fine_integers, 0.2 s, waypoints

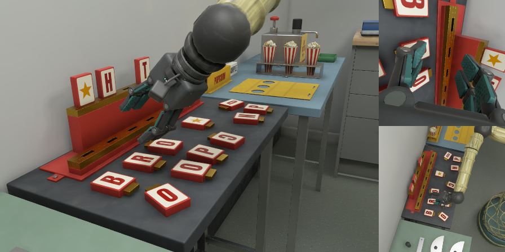R 702 365 107, 71 9 -70, 71 -10 70, 61. Camera 254 782 320, 59 -73 -35, -78 -62 -2
70237,36488,10725,18504,17428,8572,6115

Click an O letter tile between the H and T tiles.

68662,37327,10170,17333,18955,7320,6115
